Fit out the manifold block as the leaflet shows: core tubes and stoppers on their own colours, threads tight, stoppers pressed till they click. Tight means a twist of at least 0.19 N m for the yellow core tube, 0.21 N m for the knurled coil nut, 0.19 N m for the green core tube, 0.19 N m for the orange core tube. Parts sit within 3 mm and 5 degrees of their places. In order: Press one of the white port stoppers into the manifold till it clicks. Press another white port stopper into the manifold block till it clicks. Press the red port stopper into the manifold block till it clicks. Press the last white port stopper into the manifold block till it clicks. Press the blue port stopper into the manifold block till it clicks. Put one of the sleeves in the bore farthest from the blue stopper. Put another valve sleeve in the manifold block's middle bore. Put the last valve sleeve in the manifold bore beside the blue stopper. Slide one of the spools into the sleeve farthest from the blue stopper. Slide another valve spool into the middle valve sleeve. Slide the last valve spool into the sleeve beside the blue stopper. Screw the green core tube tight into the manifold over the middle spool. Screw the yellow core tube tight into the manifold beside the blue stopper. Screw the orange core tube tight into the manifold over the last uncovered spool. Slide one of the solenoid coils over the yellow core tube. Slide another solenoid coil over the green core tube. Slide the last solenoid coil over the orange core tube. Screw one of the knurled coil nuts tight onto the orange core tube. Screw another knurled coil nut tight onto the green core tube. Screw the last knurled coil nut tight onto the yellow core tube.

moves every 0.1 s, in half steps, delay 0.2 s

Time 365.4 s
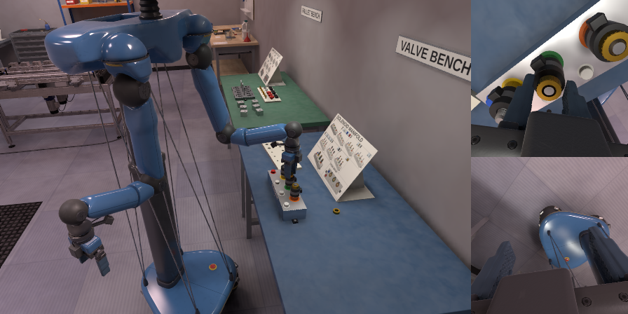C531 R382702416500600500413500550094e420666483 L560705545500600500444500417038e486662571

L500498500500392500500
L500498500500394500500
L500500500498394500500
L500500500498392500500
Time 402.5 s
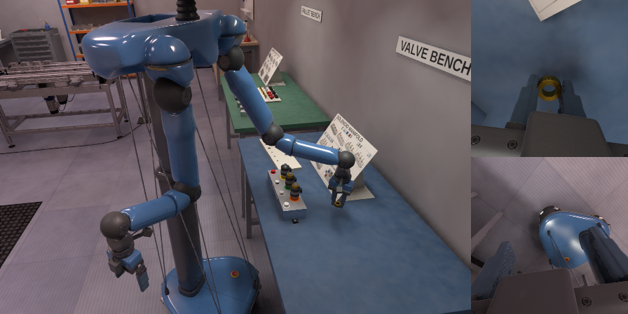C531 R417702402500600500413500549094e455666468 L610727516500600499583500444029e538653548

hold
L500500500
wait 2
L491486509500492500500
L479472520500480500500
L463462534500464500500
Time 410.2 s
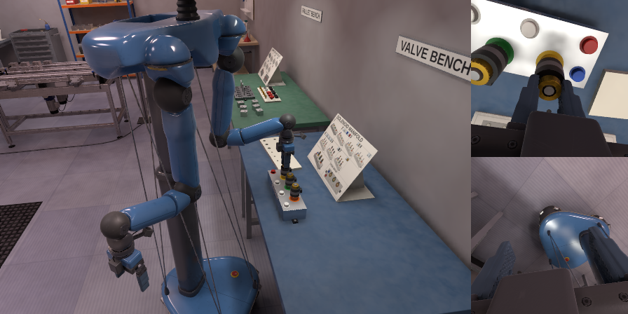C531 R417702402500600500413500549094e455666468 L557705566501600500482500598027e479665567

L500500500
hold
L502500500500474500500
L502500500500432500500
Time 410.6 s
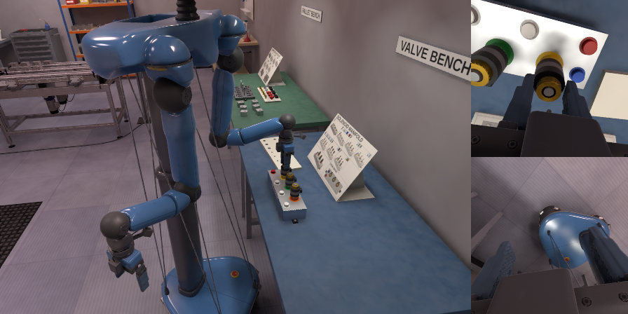C531 R417702402500600500413500549094e455666468 L557705566501600500482500598038e478665567

L500500500500402500500
L498500502500394500500
L498498502500394502500
L500498500500392500500
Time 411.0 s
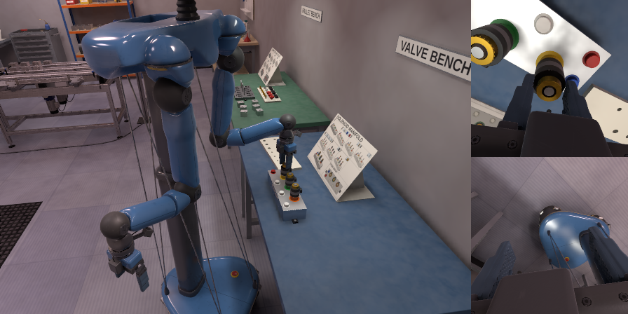C531 R417702402500600500413500549094e455666468 L557705566501600500441500581038e479665567

L502500500500392500500
L500500500500392500500
L500500500500392500500
L500500500500394500500
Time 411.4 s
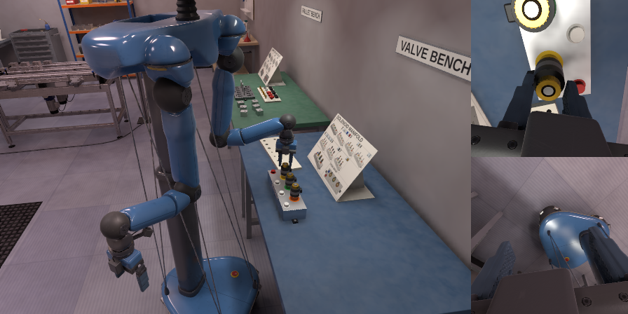C531 R417702402500600500413500549094e455666468 L557705566500600501401500512038e479665567

L500500500500392500500
L500500500500392500500
L500500500500394500500
L500500500500394500500
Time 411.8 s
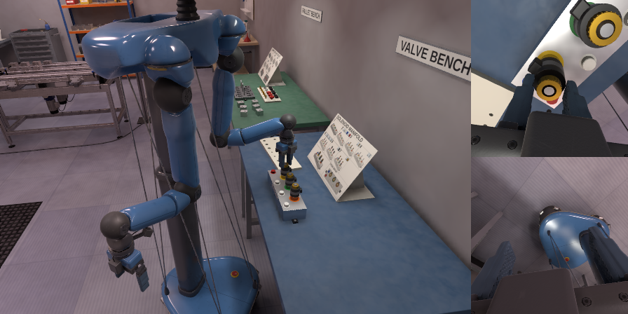C531 R417702402500600500413500549094e455666468 L557705566500600500424500435038e479665567

L500500500500392500500
L500500500498392500500
L500498500498394500500
L500498500500394500500
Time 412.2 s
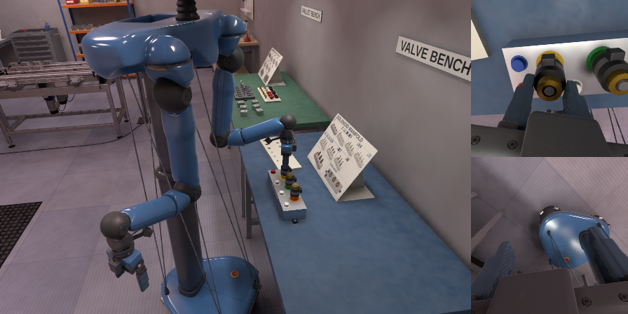C531 R417702402500600500413500549094e455666468 L557705566499600500496500400038e479665567

L500500500500392500500
L500500500500392500500
L500500500500392500500
L500500498500394500500
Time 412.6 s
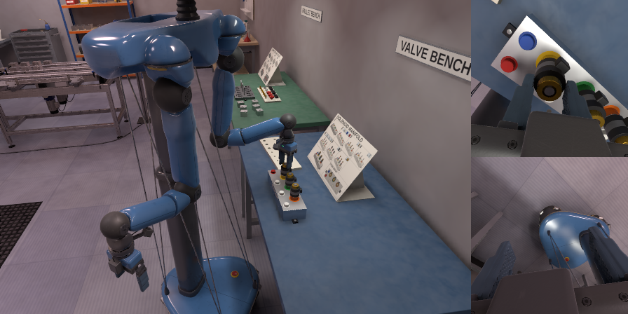C531 R417702402500600500413500549094e455666468 L557705566500600499571500429038e479665567

L500500500500394500500
L500500500500394500500
L500500500500392500500
L500498500500392500500
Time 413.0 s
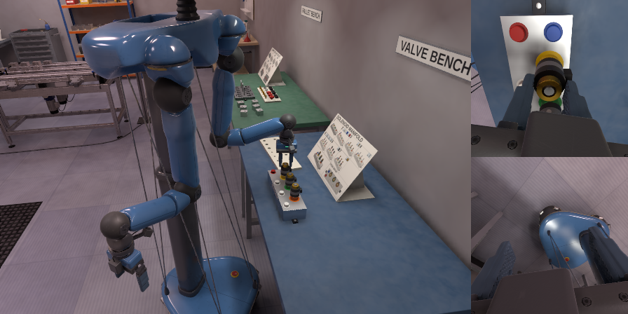C531 R417702402500600500413500549094e455666468 L557705566500600499600500503038e479665567

L500498500500410500500
L500498500500436500500
L500500500500464500500
hold
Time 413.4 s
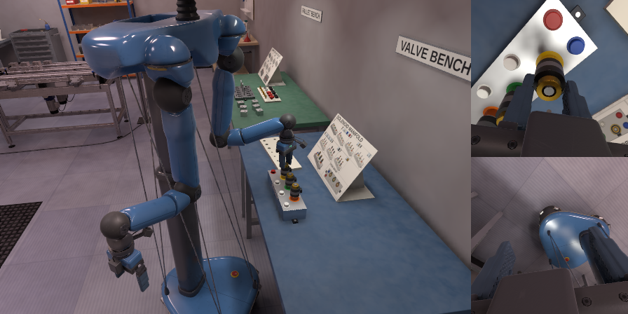C531 R417702402500600500413500549094e455666468 L557705566500600500569500572038e479665567

L500500500500498500500
hold
hold
L500498500500500500462
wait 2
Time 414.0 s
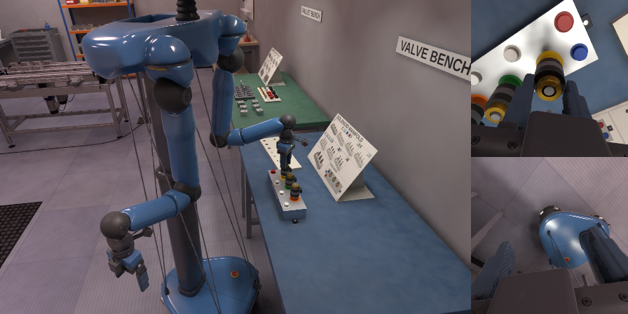C531 R417702402500600500413500549094e455666468 L557705566500600500556500583038e479665567

hold
hold
hold
L500500500500524500500
L500500500500566500500
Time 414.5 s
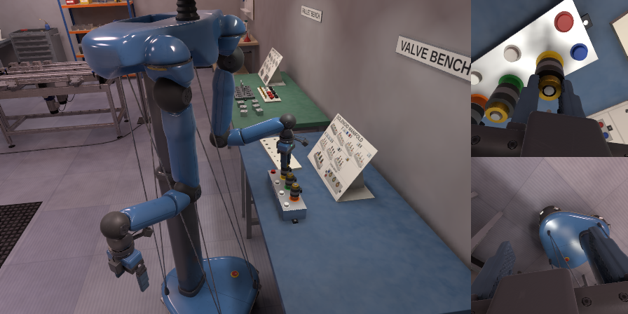C531 R417702402500600500413500549094e455666468 L557705566500600500556500583027e479665567

L500500500500592500500
L500500500500600500500
L500500500500602500500
L500500500500604500500
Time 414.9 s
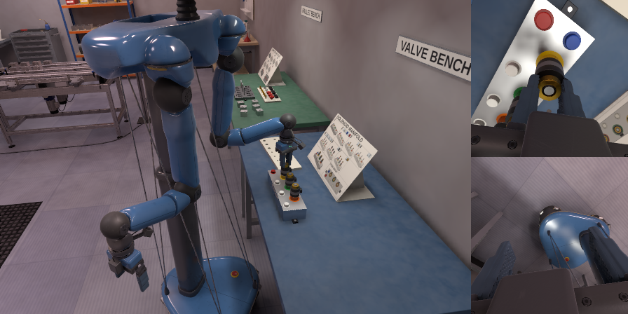C531 R417702402500600500413500549094e455666468 L557705566500600500590500544027e479665567

L498500500500604500500
L498500500500602500500
L500500500500602500500
L500500500500602500500
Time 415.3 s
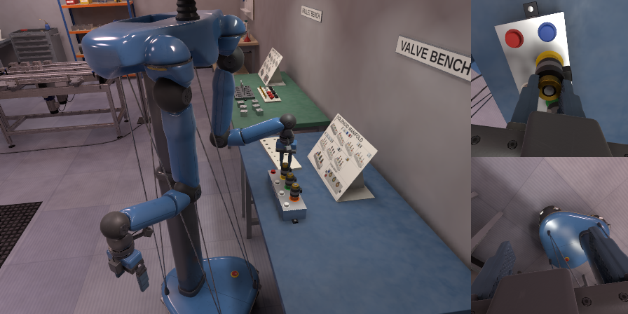C531 R417702402500600500413500549094e455666468 L557705566500600500594500467027e479665567

L498500500500602500500
L498500500500602500500
L498500500500604500500
L498500500500604500500
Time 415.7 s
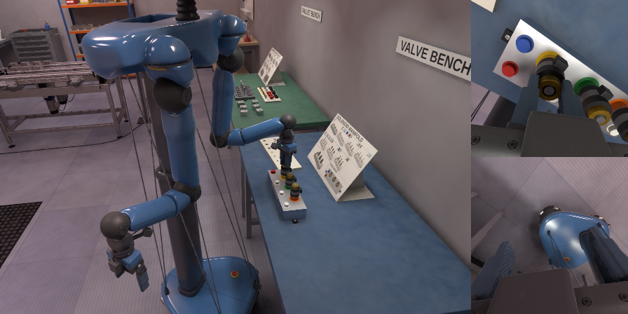C531 R417702402500600500413500549094e455666468 L557705566500600500544500410027e479665567

L498500500500602502500
L498500500500602502500
L498500500500602500500
L498500500500602500500
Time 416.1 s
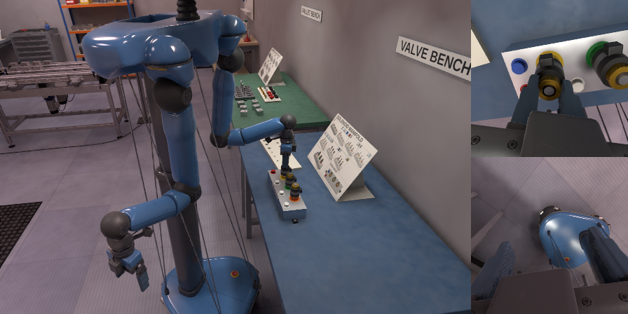C531 R417702402500600500413500549094e455666468 L557705566499600500467500406027e479665567

L500500500500602502500
L500500500500602502500
L498500500500604500500
L498500500500604500500
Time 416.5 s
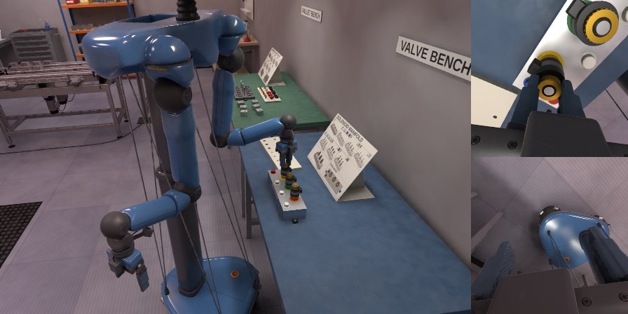C531 R417702402500600500413500549094e455666468 L557705566499600500410500456027e479665567

L500498500500602502500
L498498500500602500500
L498498500500602500500
L500498500500602500500
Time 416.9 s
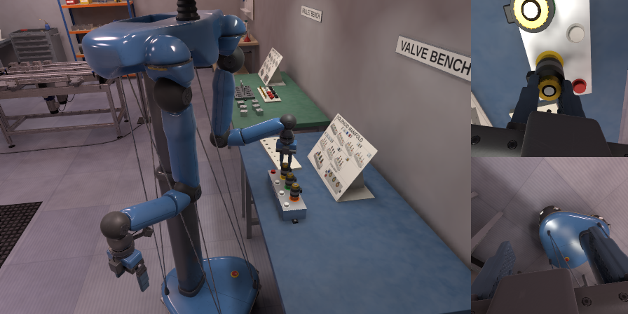C531 R418702402500600500413500549094e455666468 L557705566500600501406500533027e479665567

L500498500500602500500
L500498500500602500500
L500498500500580500500
L500498500500538500500
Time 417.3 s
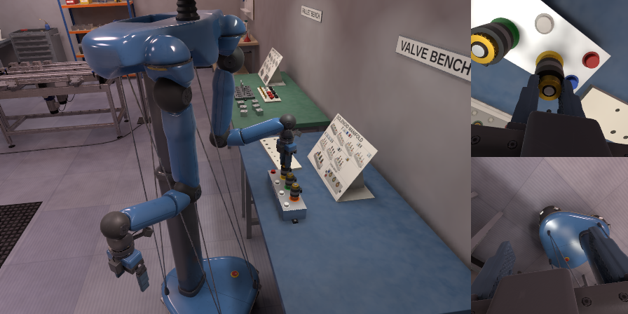C531 R417702402500600500413500549094e455666468 L557705566500600500457500590027e479665567

hold
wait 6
L500496500500500500515
L500496500500500500511
hold
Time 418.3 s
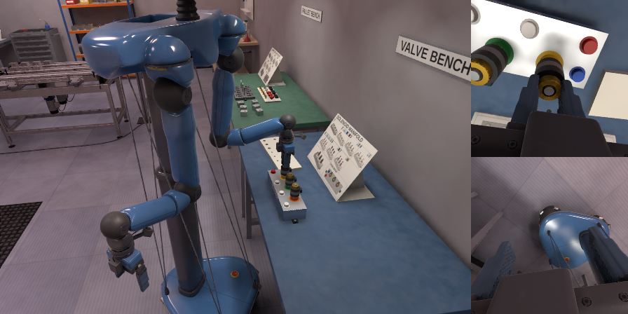C531 R417702402500600500413500549094e455666468 L557705566501600500482500598027e479665567

hold
L498498500
hold
L500500500500476500500
